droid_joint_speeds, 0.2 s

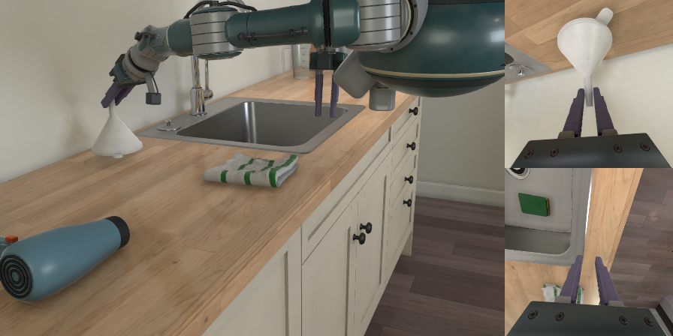R joints 65 36 -62 113 -98 101 143, 299 -97 993, -5 16 -99, -95 -31 0, 24. L joints 85 34 -94 52 65 -33 33, 631 269 1045, 80 -1 -60, 1 100 0, 17. Torso joints 609. Camera -398 922 1280, 64 -70 -33, -74 -67 -3

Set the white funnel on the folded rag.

[0.00, 0.00, 0.00, 0.00, 0.00, 0.00, 0.00, 0.70, 0.16, 0.72, 0.05, 1.23, -0.06, -0.19, 0.02, 0.86, 0.000]
